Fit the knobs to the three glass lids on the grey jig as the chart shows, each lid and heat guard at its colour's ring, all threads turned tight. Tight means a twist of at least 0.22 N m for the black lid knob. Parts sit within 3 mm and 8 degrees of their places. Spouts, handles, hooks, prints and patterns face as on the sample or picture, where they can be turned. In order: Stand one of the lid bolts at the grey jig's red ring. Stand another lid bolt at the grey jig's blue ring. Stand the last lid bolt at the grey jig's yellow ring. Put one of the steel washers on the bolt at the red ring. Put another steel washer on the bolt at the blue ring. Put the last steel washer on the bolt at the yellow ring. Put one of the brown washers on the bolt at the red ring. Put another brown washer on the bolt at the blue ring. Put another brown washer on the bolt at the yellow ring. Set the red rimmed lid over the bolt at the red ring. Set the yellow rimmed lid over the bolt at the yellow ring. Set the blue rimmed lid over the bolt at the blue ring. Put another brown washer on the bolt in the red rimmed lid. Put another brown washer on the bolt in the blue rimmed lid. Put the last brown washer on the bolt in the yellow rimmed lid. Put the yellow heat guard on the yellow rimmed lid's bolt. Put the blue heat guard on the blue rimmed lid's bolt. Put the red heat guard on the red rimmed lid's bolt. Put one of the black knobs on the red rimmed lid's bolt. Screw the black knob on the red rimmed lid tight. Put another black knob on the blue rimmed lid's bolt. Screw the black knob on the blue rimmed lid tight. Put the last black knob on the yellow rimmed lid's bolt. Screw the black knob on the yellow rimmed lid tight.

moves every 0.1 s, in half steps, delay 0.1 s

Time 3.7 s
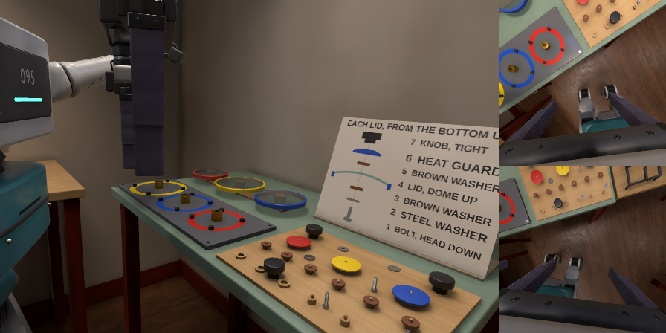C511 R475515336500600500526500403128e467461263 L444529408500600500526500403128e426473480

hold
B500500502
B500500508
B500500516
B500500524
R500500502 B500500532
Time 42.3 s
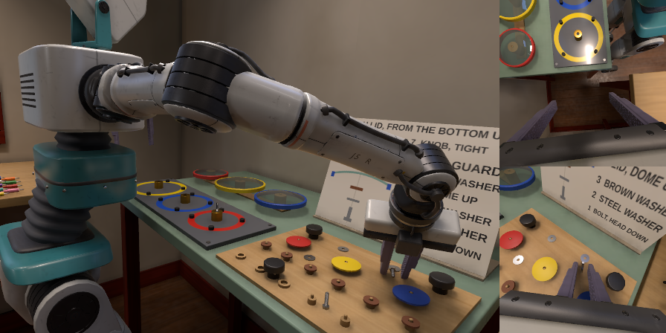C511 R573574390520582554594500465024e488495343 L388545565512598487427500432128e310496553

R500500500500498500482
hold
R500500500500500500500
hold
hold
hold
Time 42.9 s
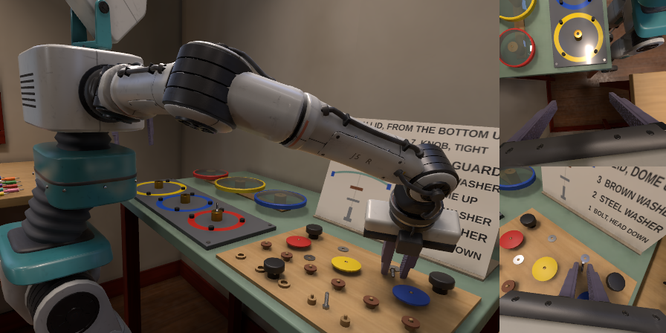C511 R573574390520582554594500465010e489495343 L388545565512598487427500432128e310496553

hold
hold
R500486500
R500470500
R498450502494498500500
R498440502486496501500
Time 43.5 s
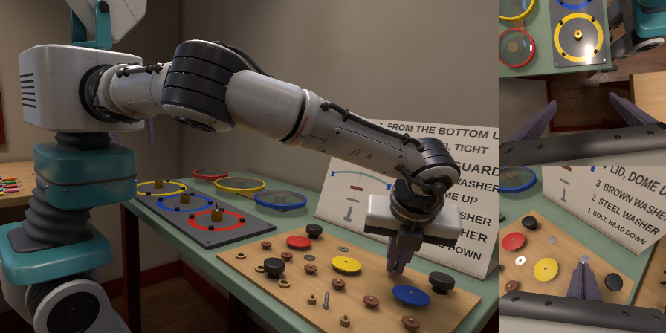C511 R573571390520582554594500465005e488495343 L388545565512599487427500432128e310496553

R496456498476494504500
R494480498470492504500
R494494500466492503500
R494498498464492503500
R494500498464492503500
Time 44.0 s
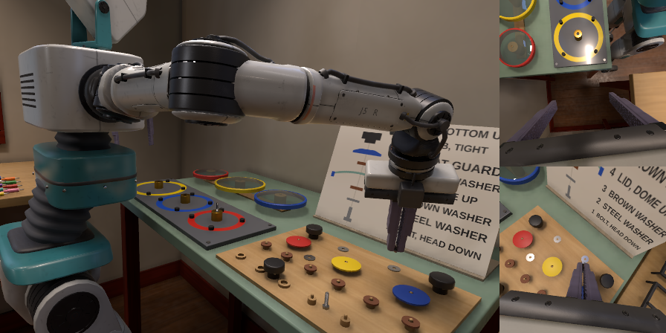C511 R571561390515594531596494472005e491494345 L388545565512599487427500432128e310496553

R494502498466492503500
R494502496466492503500
R494500496464492503500
R494500498463492505500
R496500498465492505500
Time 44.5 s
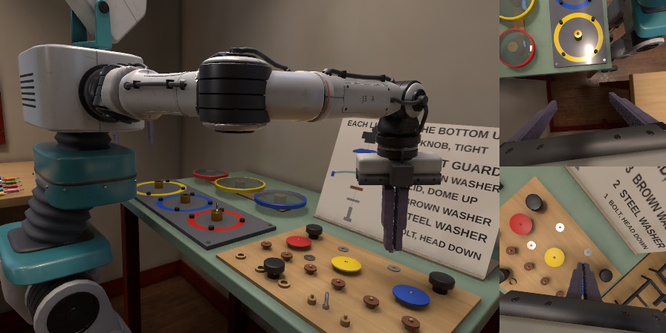C511 R569561389511599499598489482005e499497352 L388545565512599487427500432128e310496553

R496500496466492503500
R494498498464490503500
R494498498464490503500
R496498498464492503500
R496496496464492503500
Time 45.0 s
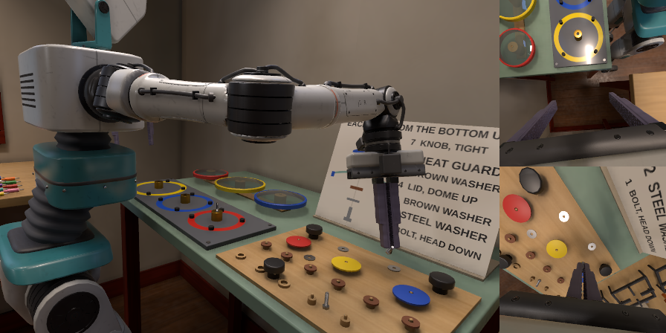C511 R568561388509595470599489493005e505500360 L388545565512599487427500432128e310496553

R496496498466492503500
R494496498466492503500
R496494498464492503500
R496496500463492505500e521502544
R496498502465492505500e519486542
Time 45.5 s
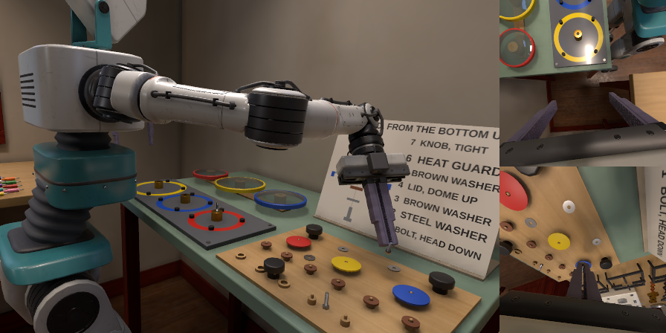C511 R567560387510578438600492505005e512503374 L388545565512599487427500432128e310496553

R498498502466492503500e519474544
R496500500466492503500e518474548
R498510500466492503500
R498524500468494504500e512504551
R498538500480496502500
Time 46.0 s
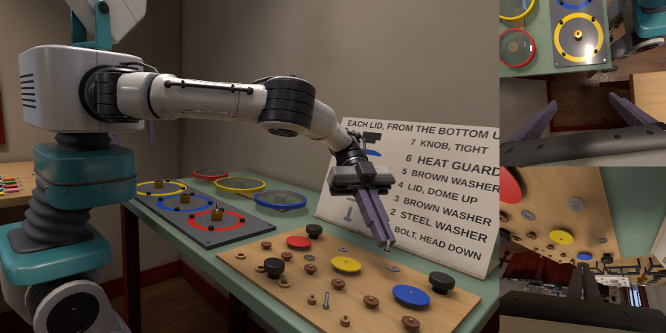C511 R566560387513557419599498514005e516500384 L388545565512598487427500432128e310496553

R500542500
R498530498
hold
hold
hold
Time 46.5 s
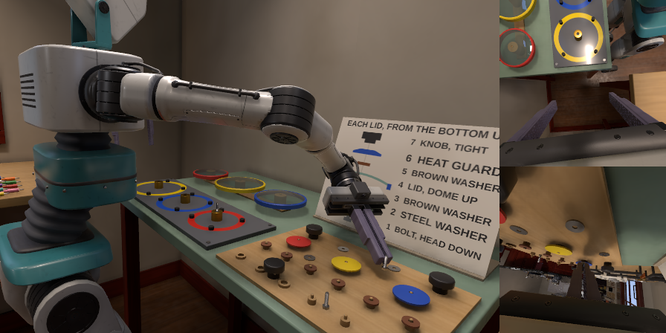C511 R566568387513549414599500516005e517503390 L388545565512599487427500432128e310496553

hold
hold
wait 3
R500512502
R500522502
R500524502
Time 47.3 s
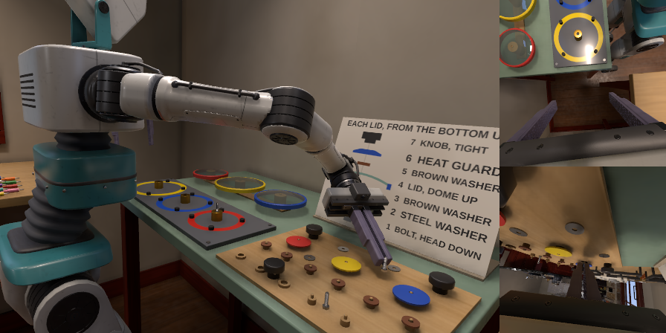C511 R566569387513549414599500516005e517503390 L388545565512598487427500432128e310496553

R500518502502498500500
hold
R500502500
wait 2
R500500500500500500513
hold
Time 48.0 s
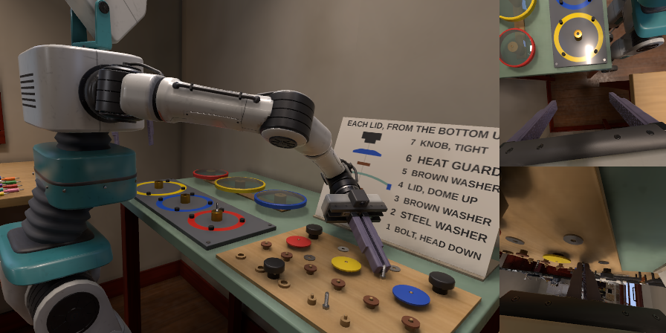C511 R566572388514550414599500516005e517505391 L388545565512598487427500432128e310496553

hold
hold
hold
hold
R500488504
R497468512
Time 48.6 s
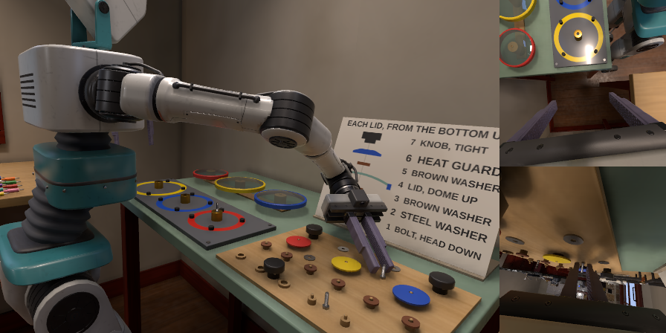C511 R566571388514550414599500516018e517504391 L388545565512599487427500432128e310496553

R497450514504502500506
R499440508512502501500
R500450498522502502500
R500476494530502502500
R500496494536504505500
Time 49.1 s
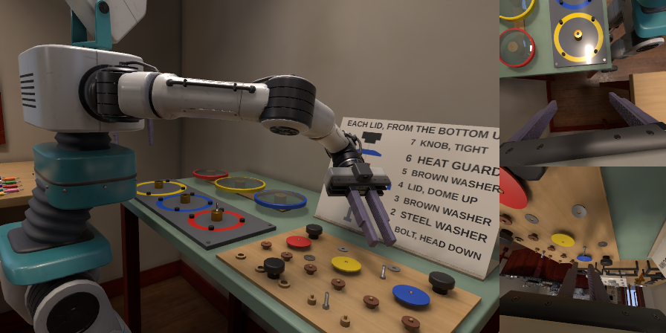C511 R566559389512563423599499515024e515498382 L388545565512598487427500432128e310496553

R500504494536504505500
R500504494536504505500
R500506494536504505500
R500506496538504503500
R500504496538502503500
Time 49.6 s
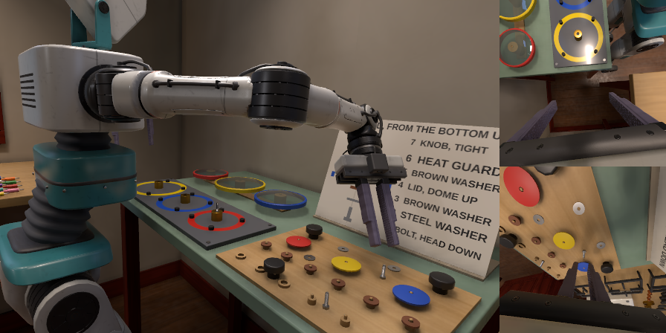C511 R566561388507586449599499511024e510496368 L388545565512598487427500432128e310496553

R500502496536502505500
R500502498536504505500
R502502498536504505500
R502502496536504505500
R500500496536504503500
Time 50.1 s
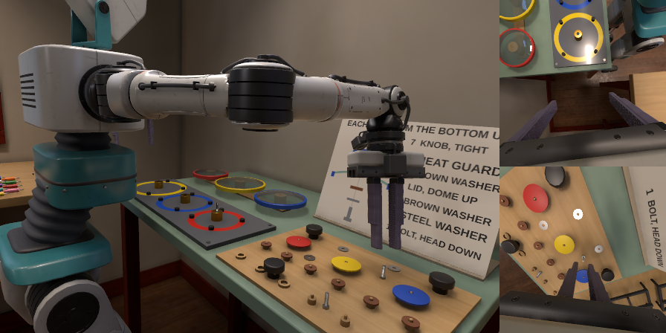C511 R566561387502597478600500508024e504496359 L388545565512598487427500432128e310496553

R500500498532502502500
R500502500524502502500
R500504500514502501500
R500504498
hold
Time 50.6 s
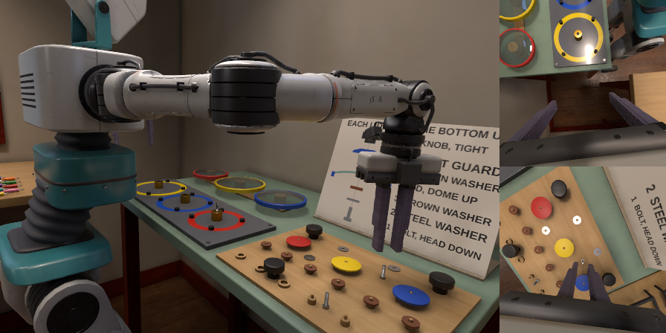C511 R566562387500600500600500506024e499497353 L388545565512598487427500432128e310496553

hold
hold
R500504502500506500500
R500508502500512500500
R500514500500520500500
R500516498500526500500
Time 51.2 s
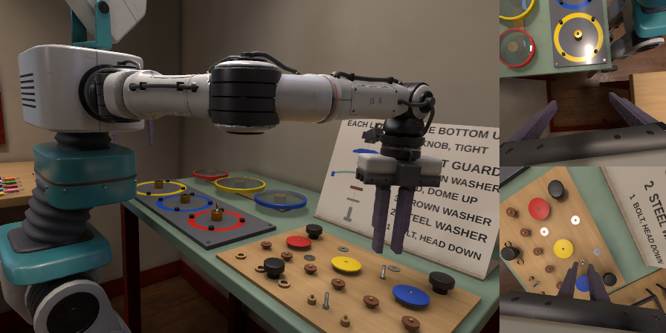C511 R566563387500600500600500501024e499497353 L388545565512598487427500432128e310496553

R500518498500530500500
R500520500500532500500
R500518500500530500500
R500518500500524500500
R500520500500516500500
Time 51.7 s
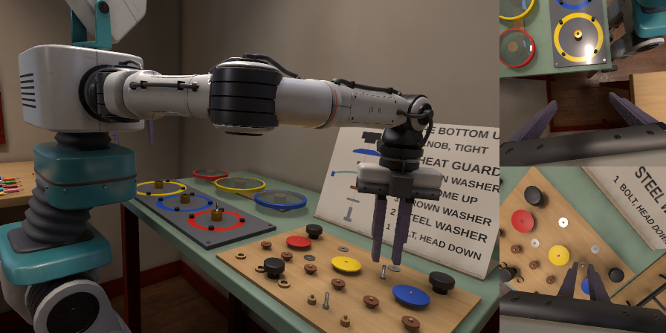C511 R566567387500600500597500474024e499497353 L388545565512598487427500432128e310496553

R500522500500508500500
R500522500
R500520498
R500512500
hold
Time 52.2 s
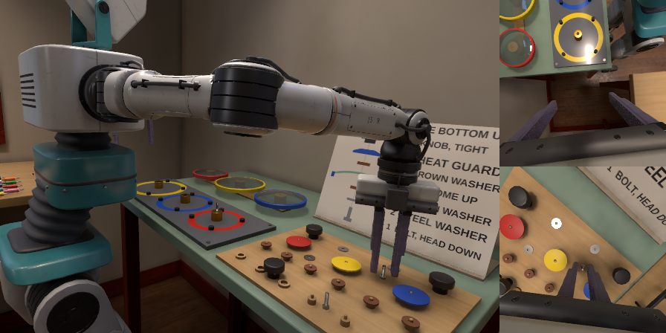C511 R566573387500600500594500467024e500498353 L388545565512598487427500432128e310496553

R500500500
R500500498500500500483
hold
R500500500
hold
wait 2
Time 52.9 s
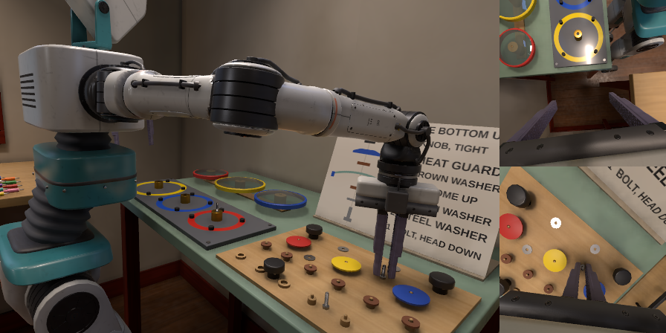C511 R566574387500600500594500467005e500498353 L388545565512598487427500432128e310496553

R500500500500500500497
hold
hold
R500500500500500500508
hold
hold
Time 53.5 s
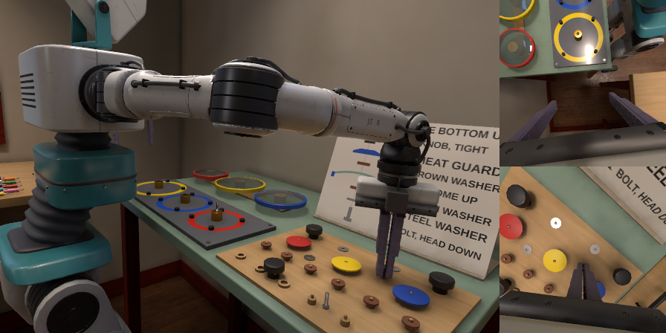C511 R566574387500600500594500467004e500498353 L388545565512598487427500432128e310496553

hold
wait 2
R500486500
R500468500
R500442500
R496422504
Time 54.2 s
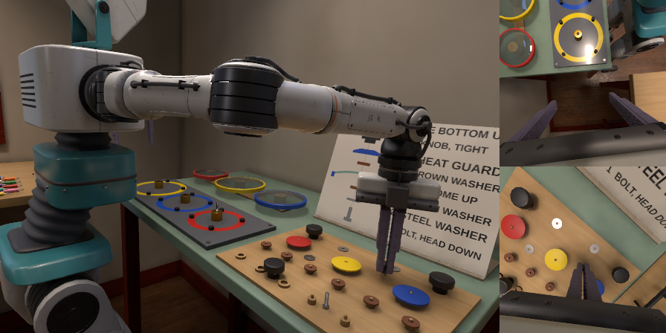C511 R566569386500600500594500467005e499497353 L388545565512599487427500432128e310496553

R481416519500502502500
R461426535500506502500
R440454551500508500500
R427484565500510500500
R420500570500512502500
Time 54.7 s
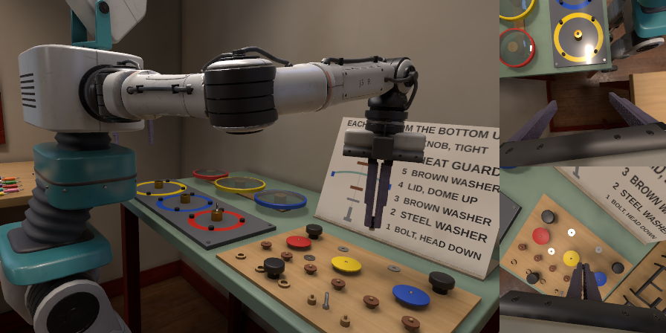C511 R556551395501600500593499462005e497496350 L388545565512599487427500432128e310496553

R420502572502512502500
R418502572502512502500
R418504574502512502500
R420504574502510504500
R420502574502510504500
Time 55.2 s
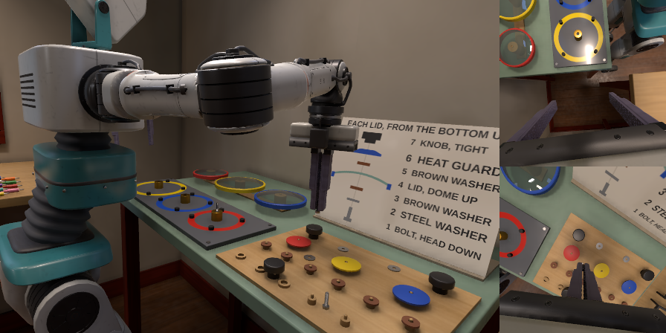C511 R534552415501600500588499452005e498496351 L388545565512599487427500432128e310496553

R418502574502512502500
R420502572500512500500e527488534 Le502500500
R420502572500512502500
R420500572502512502500
R418504572502510502500
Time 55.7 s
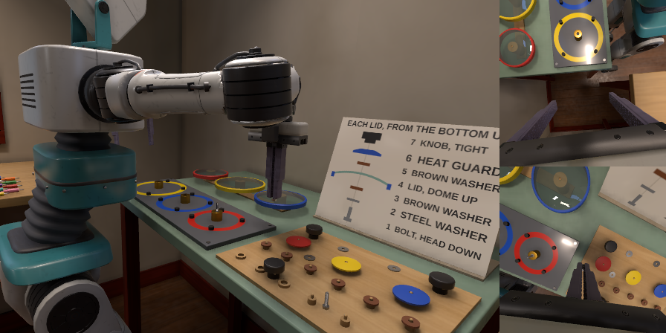C511 R515552433501600499583499444005e504494359 L388545565512599487427500432128e310496553

R420502572502510502500
R420500572502512502500e538482583
R420500572502512502500e533474591
R420502570500512500500
R420502570500512500500
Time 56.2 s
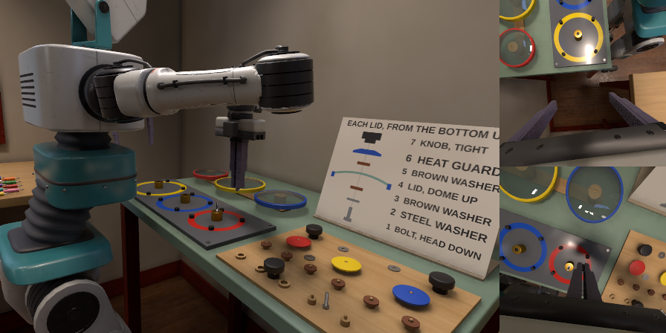C511 R493552452500600500576500435005e514489380 L388545565512599487427500432128e310496553

R420500572502512502500
R422500572502512502500
R422500570502512502500
R420502570502512502500e483482613
R422506570502510500500
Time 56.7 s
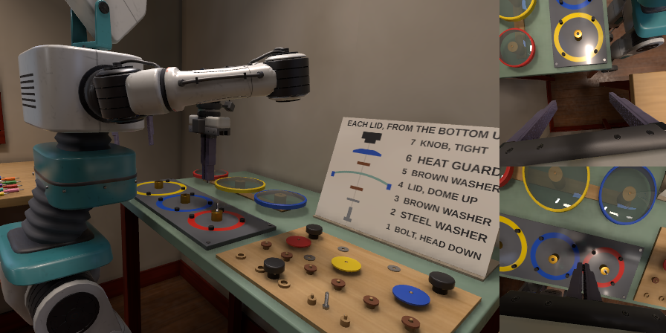C511 R471552471500600499569500427005e517485413 L388545565512599487427500432128e310496553

R429512565502510500500
R453526542
R478536520
R494526506
hold
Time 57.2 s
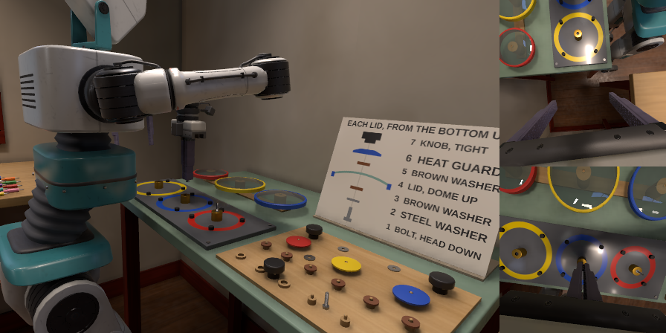C511 R456558485500600500564500423005e511485435 L388545565512599487427500432128e310496553

R500500500500502500500
hold
R500500500500500500500
hold
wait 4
R496518496
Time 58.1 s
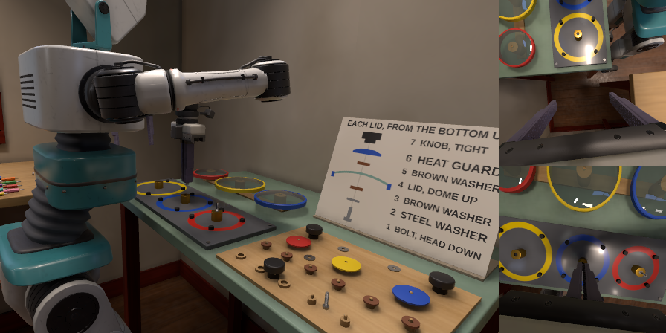C511 R455559485500600500563500422005e511486435 L388545565512598487427500432128e310496553

R492534493500498500500
R494536496
R498530498
R498522498
R500514500
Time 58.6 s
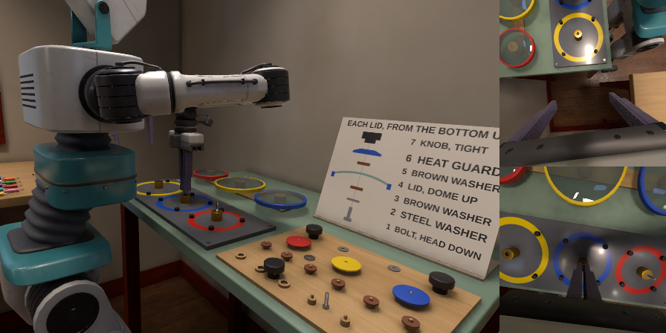C511 R454567484500600500564500423005e512490436 L388545565512598487427500432128e310496553

hold
R500502500
hold
hold
R500502500500500500519
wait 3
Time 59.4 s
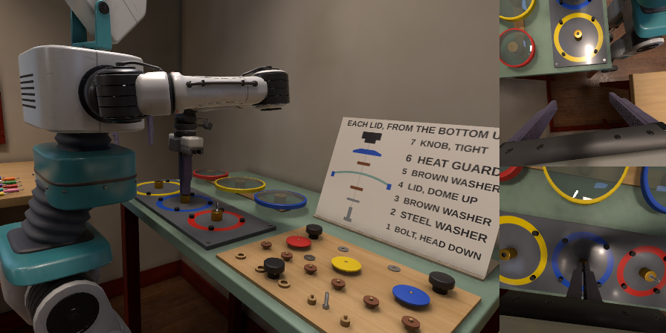C511 R454568484500600500564500423008e512491436 L388545565512598487427500432128e310496553

hold
hold
R500488500
R500468500
R507446492500496500500
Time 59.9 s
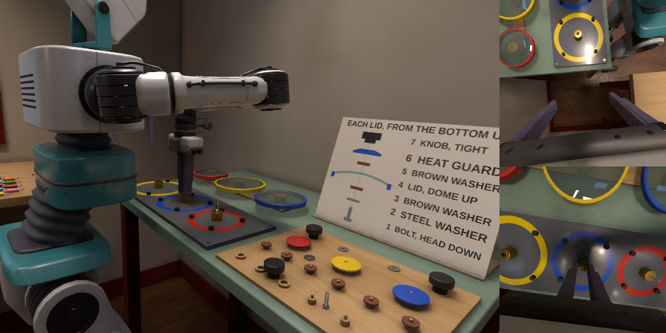C511 R454566484500600500564500423024e512489436 L388545565512598487427500432128e310496553

R518428479500490500500e509454463
R535436459500482500500e515462439
R551466440500472500500
R560490428498466500500
R562498425498464500500
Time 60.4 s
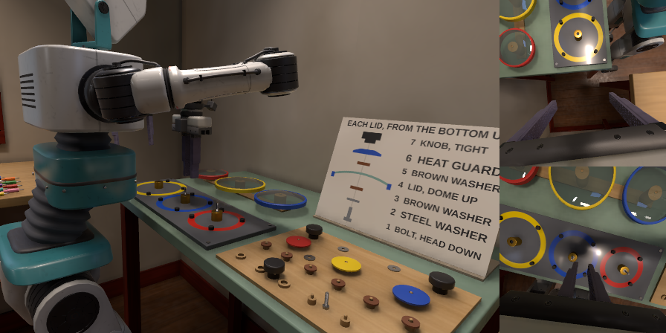C511 R461553476500600501574501432024e515483422 L388545565512598487427500432128e310496553

R564500425498464500500
R562502427498466500500
R562502425498466500500
R562500425500464498500
R560500424500464498500
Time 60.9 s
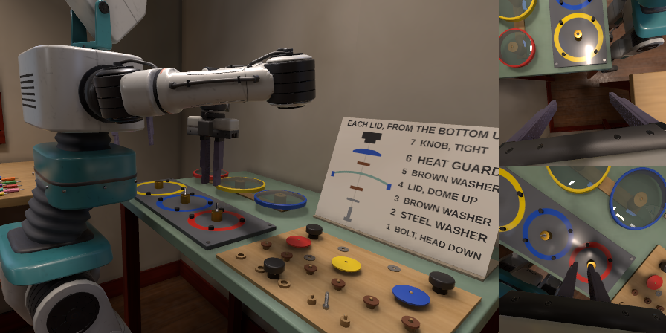C511 R480553453499600501593501463024e515490383 L388545565512598487427500432128e310496553

R558500424498464500500
R558500422498464500500
R556500420498464498500
R553500418498464498500
R549500418498464498500
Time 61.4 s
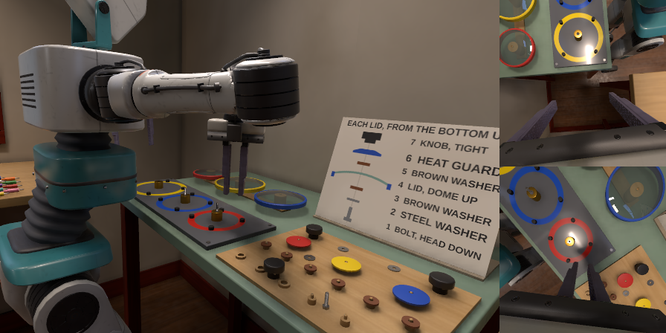C511 R496553432499600501600501496024e501495355 L388545565512598487427500432128e310496553

R549500416498464498500
R547500415498464500500e429516438
R547500415498464500500e434520451
R547500415500462498500e435518457
R547500415500462498500e441516465
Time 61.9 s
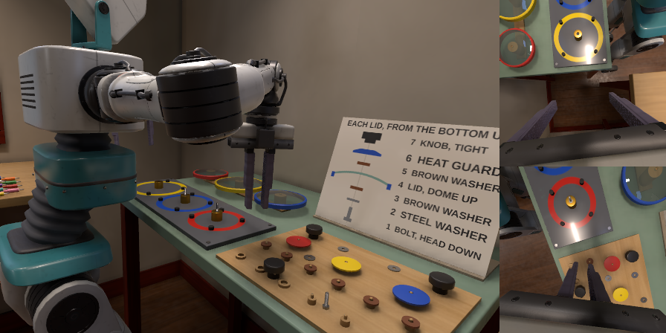C511 R508553411499600500597501526024e485499341 L388545565512598487427500432128e310496553

R545500415498464500500e452514474
R547500415498464500500
R547500415498464500500
R547500415498464498500e465488483
R547500415498464498500e473486488
